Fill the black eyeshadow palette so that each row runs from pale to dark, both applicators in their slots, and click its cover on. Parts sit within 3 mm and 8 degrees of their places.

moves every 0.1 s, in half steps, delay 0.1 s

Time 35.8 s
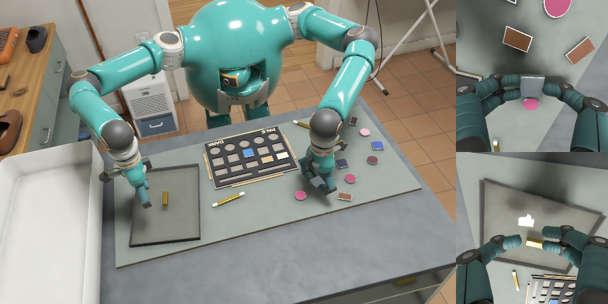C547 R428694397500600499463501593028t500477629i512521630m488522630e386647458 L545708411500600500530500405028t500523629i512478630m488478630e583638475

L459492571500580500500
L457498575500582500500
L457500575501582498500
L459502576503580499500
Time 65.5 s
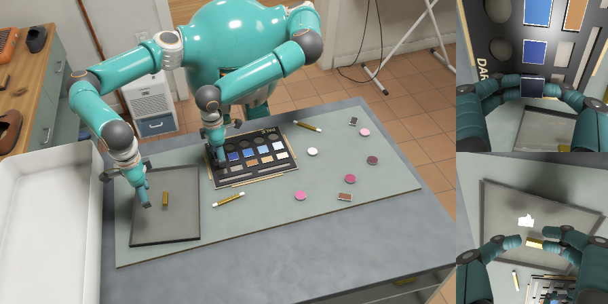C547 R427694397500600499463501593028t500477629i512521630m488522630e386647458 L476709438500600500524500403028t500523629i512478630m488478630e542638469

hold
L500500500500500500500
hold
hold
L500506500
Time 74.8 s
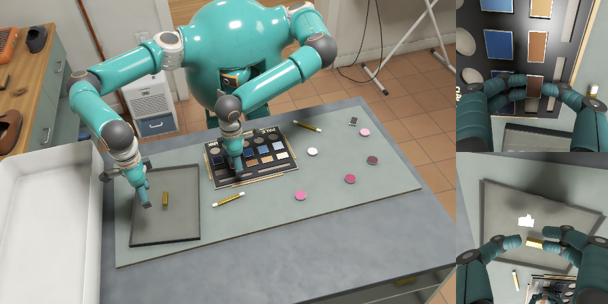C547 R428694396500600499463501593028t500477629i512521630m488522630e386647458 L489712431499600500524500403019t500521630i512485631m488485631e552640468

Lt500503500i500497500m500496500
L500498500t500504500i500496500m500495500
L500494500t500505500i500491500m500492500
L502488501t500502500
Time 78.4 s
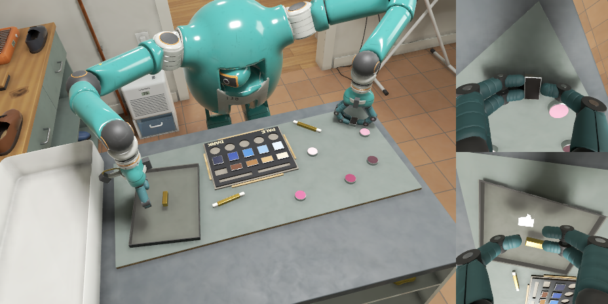C547 R427694397500600499463501593028t500477629i512521630m488522630e386647458 L586716473500600500590500456018t500519628i512483629m488483629e627637532

Lt500496499i500503500m500503500
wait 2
L500490500i500503500m500503500
L495472497500502500500
L472456488500508500500
L447454480500514500500t500496499i500504499m500504499e483474460
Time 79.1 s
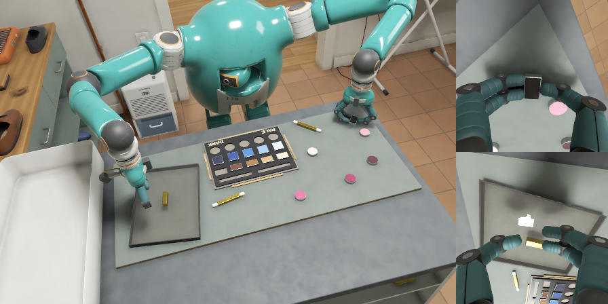C547 R428694396500600499463501593028t500477629i512521630m488522630e386647458 L586712472500600500589500455018t500519628i512483630m488483630e627636531

L420466468500520500500e470470431
L402482459500524500500e459472409
L394494457500524500500e448480399
L390496455500524500500e439482399
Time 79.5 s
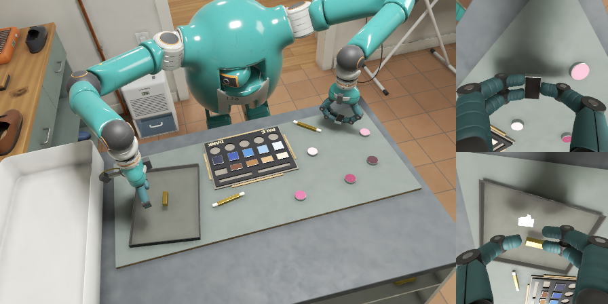C547 R428694396500600499463501593028t500477629i512521630m488522630e386647458 L568706465500600500581500442018t500519629i512484630m488484630e618630512

L391500458500524500500e430486404
L392500456499524502500
L392502456499524502500
L394500457499524502500
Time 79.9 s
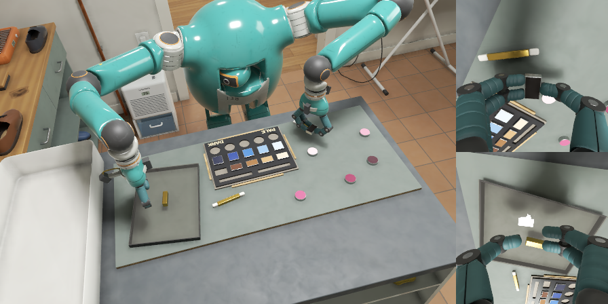C547 R427694396500600499463501593028t500477629i512521630m488522630e386647458 L544706455500600500570500428018t500519629i512484630m488484630e602628492

L393500459500524500500
L393500459500524500500
L394500457499524502500e404508446
L392500456499524502500e398506454
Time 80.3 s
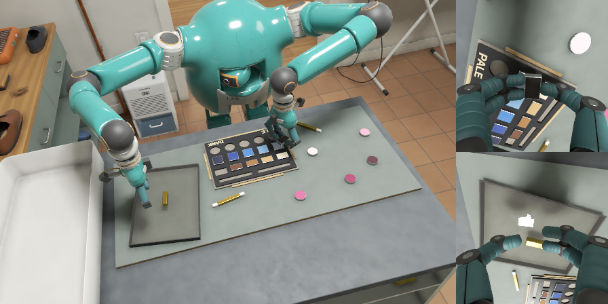C547 R428694396500600499463501593028t500477629i512521630m488522630e386647458 L521706445500600501555500417018t500519629i512484630m488484630e582630477

L391498458497524501500e395514460
L393500459497524501500e396520467
L394502457499524502500
L398504459499524502500
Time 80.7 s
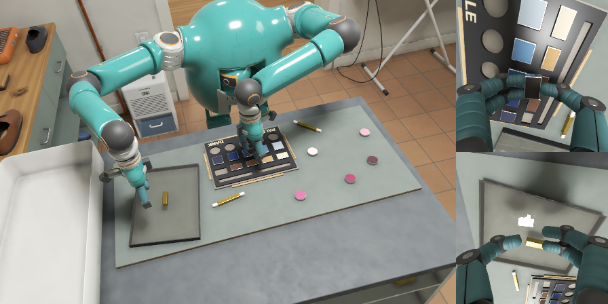C547 R428694396500600499463501593028t500477629i512521630m488522630e386647459 L497706435500600500539500408018t500519629i512484630m488484630e558634470

L412510466499522502500
L430514471497518501500i500505498m500505498
L456520480497512501500
L480522492498506499500
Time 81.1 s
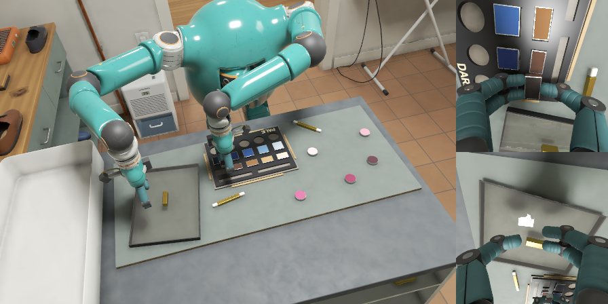C547 R427694396500600499463501593028t500477629i512521630m488522630e386647458 L479708428500600500524500403018t500519629i512484630m488484630e541641468

L495514497
L498504499499500502500
L501500498
hold
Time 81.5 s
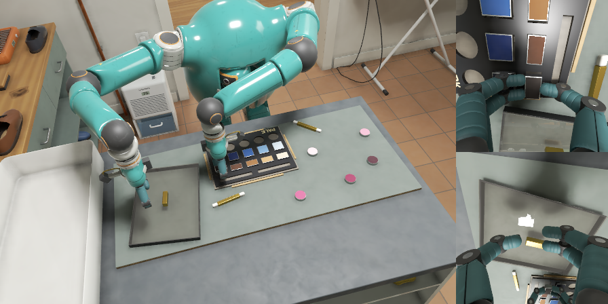C547 R428694396500600499463501593028t500477629i512521630m488522630e386647458 L478710427500600500523500403017t500519629i512484630m488484630e540642468

hold
L498502499
L498504499
L498506499500502500500
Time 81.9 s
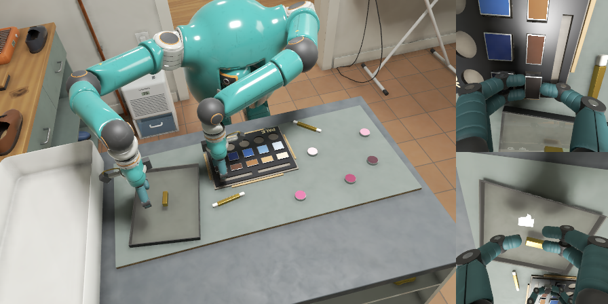C547 R428694397500600499463501593028t500477629i512521630m488522630e386647458 L478711427500600500523500403017t500519629i512484630m488484630e540642468

hold
L500502500
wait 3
Lt500498499i500502499m500502499
L499502502t500501500i500501500m500501500
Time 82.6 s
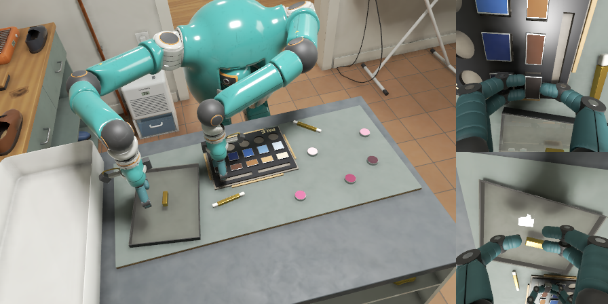C547 R428694396500600499463501593028t500477629i512521630m488522630e386647458 L478712427500600500522500403017t500519629i512484630m488484630e539643468

Lt500501500i500498500m500498500
Lt500502500i500497500m500497500
Lt500503500i500496500m500496500
L500498500t500508500i500491500m500492500
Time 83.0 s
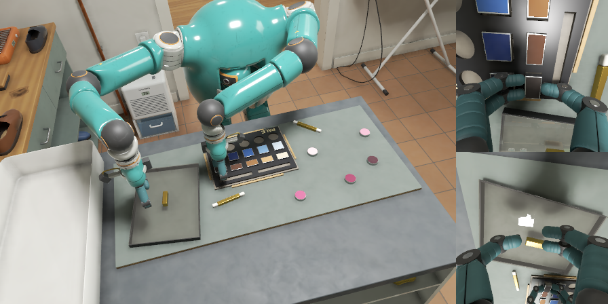C547 R428694396500600499463501593028t500477629i512521630m488522630e386647458 L478712427500600499522500403022t500521629i512482631m488482631e540643468

L500494500t500509500i500489500m500489500
L503488499
L508480502t500504501
L521476504500502500500t500501500
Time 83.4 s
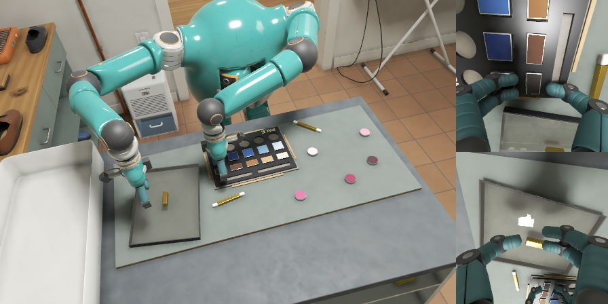C547 R428694396500600499463501593028t500477629i512521630m488522630e386647458 L478710427500600499522500403041t500530629i512472631m488472631e540641468

L549478509501512498500
L576486514501522498500
L598492519500530500500
L612498522500534500500
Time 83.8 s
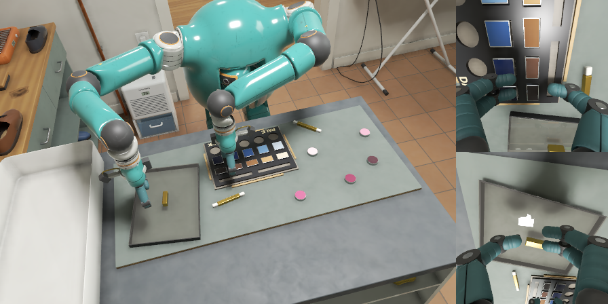C547 R427694396500600499463501593028t500477629i512521630m488522630e386647458 L490706430500600499511499401043t500530629i512471631m488470631e557637469

L616500524503536499500
L614500523503536499500
L614500523501536498500e605496536
L617500522500536500500e602496543
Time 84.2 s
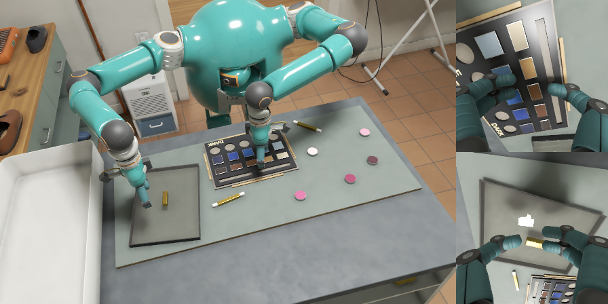C547 R428694396500600499463501593028t500477629i512521630m488522630e386647459 L516706435500600500484500401043t500530629i512471631m488470631e581636475

L616502524502536501500e597500552
L614504523503536499500e586506551
L596512520501532498500e570508547
L576518514501528498500
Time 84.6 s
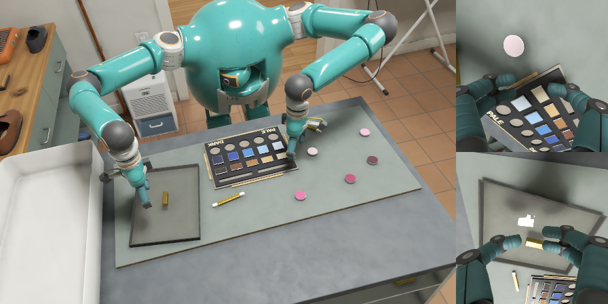C547 R428694397500600499463501593028t500477629i512521630m488522630e386647459 L540706441500600500458500409043t500530629i512471631m488470631e601637486

L546528510501518498500
L519526503500510500500
L504514500
hold
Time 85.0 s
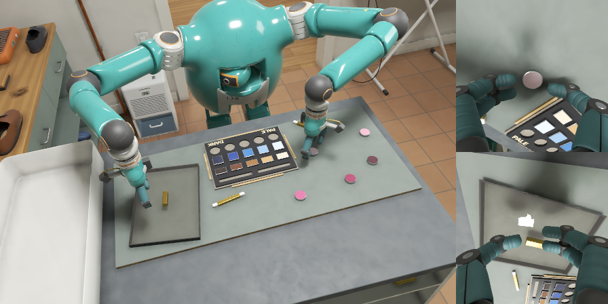C547 R428694396500600499463501593028t500477629i512521630m488522630e386647458 L549712443500600500447500415043t500530629i512470631m488470631e605639489

hold
L498516499t500495500i500504500m500504500
L499532497t500487500i500512500m500512500
L501526498i500512500m500512500
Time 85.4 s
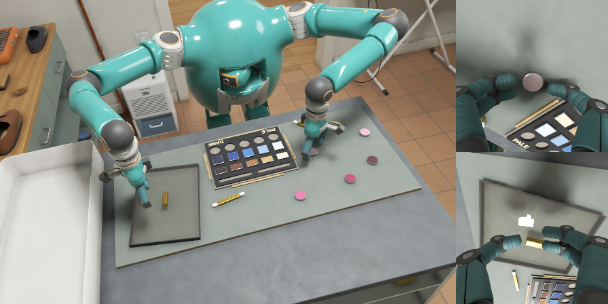C547 R428694397500600499463501593028t500477629i512521630m488522630e386647458 L549714443500600500447500415038t500528629i512472631m488472631e605641489

L500512500t500501500i500500499m500500499
Lt500501499i500499499m500499499
Lt500499498i500500499m500500499
hold
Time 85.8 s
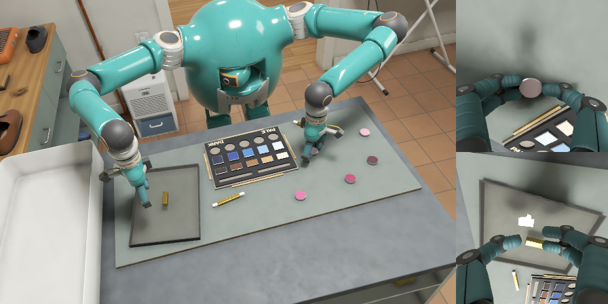C547 R428694397500600499463501593028t500477629i512521630m488522630e386647458 L549716442500600500447500415026t500522628i512478629m488478629e605641489

Lt500497500i500503500m500503500
hold
Lt500497500i500503500m500503500
Li500503500m500503500
